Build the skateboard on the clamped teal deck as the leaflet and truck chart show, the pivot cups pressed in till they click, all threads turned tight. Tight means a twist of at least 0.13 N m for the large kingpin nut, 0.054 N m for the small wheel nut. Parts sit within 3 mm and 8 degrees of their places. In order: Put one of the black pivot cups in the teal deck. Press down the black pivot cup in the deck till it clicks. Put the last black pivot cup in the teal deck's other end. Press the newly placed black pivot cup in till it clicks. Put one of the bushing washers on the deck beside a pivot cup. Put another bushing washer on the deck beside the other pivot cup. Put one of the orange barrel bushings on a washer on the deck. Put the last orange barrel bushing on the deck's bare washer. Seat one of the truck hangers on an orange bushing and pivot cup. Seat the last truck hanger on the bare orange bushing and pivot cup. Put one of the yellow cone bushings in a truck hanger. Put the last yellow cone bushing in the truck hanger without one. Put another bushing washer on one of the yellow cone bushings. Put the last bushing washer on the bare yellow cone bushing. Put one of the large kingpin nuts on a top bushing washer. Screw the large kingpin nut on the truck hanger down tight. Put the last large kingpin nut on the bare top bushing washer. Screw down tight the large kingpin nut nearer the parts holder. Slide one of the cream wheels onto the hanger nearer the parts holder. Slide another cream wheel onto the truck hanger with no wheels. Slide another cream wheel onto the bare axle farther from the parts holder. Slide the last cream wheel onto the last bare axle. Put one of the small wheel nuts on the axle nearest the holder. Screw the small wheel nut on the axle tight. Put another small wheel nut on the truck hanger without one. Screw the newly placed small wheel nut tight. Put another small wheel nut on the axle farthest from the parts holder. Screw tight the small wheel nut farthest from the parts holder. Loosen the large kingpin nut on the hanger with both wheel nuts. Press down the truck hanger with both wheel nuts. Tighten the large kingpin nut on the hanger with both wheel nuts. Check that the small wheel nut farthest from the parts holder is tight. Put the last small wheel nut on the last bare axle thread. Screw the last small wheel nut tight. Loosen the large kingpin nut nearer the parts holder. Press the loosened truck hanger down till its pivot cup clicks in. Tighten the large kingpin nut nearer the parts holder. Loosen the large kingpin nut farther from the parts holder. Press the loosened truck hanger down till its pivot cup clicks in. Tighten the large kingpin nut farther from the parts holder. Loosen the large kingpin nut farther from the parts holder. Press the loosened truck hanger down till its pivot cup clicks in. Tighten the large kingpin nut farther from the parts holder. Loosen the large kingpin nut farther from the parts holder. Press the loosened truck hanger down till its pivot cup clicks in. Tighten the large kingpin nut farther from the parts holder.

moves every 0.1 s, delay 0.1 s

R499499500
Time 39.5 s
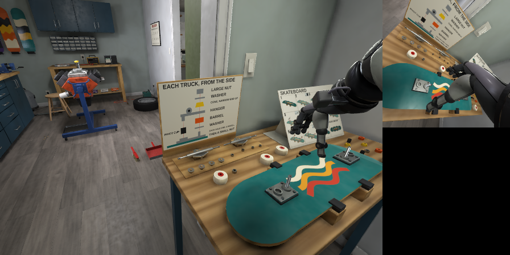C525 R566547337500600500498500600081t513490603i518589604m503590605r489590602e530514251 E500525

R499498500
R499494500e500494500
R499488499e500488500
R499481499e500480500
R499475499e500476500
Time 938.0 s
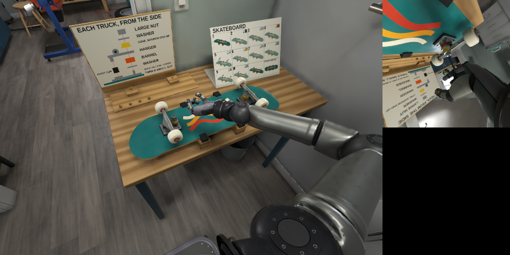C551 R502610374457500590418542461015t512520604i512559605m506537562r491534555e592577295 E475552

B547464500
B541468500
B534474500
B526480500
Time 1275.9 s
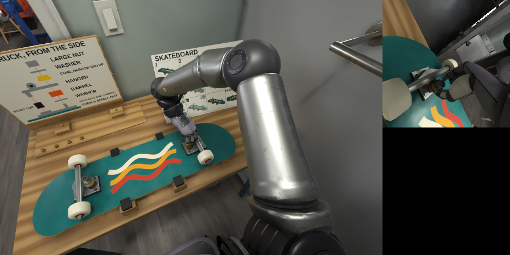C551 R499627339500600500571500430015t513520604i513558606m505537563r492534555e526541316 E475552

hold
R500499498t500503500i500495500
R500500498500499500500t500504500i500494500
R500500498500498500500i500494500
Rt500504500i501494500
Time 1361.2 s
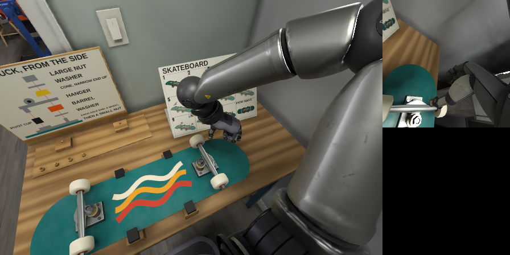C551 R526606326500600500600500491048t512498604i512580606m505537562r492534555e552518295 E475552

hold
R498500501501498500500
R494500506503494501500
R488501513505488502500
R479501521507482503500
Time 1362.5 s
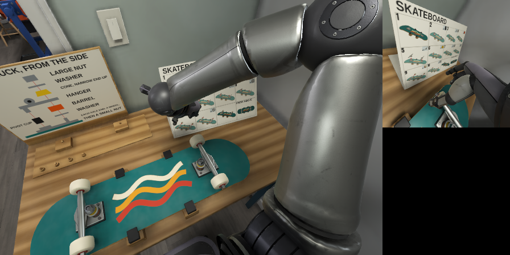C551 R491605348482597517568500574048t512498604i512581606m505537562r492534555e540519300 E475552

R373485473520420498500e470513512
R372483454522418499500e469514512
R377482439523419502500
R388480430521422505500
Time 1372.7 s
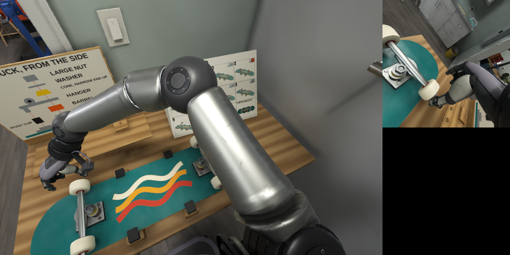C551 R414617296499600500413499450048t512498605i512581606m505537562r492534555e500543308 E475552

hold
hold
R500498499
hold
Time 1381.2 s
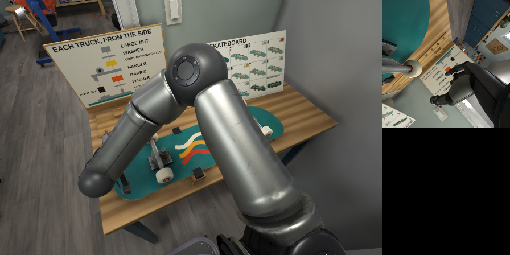C551 R454608331551529581414526544041t512503604i513575605m505537562r492534556e503538306 E475552

hold
hold
hold
hold
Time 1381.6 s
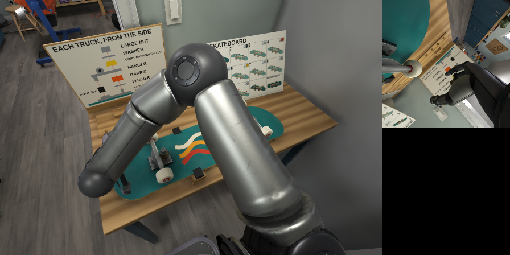C551 R454608331551529581414526544041t512503604i513575605m505537562r492534556e503538306 E475552

done
